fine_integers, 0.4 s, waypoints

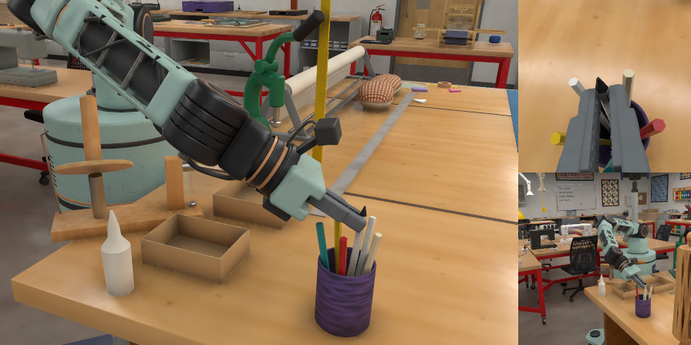R 216 -783 140, 77 -34 -55, -40 -91 0, 8. Camera -94 -1212 415, 34 87 -37, 93 -36 1
21606,-78251,13968,25496,-5419,13770,764

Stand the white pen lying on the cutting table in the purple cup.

21593,-78281,11990,25503,-5431,13752,0
